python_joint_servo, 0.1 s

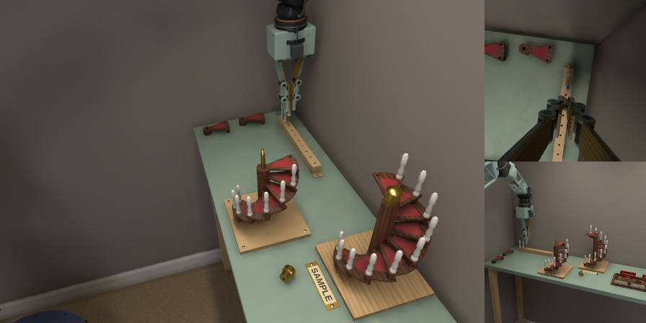R joints -14 69 48 0 62 -74, 1062 258 120, 1 0 -100, 100 -2 1, 8. Torso joints 270. Base. Camera 696 -617 652, 17 76 -63, 96 -27 -7
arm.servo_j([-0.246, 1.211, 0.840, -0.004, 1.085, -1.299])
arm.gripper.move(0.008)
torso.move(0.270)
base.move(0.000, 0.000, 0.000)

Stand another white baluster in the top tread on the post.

arm.servo_j([-0.220, 1.144, 0.929, -0.004, 1.062, -1.238])
arm.gripper.move(0.000)
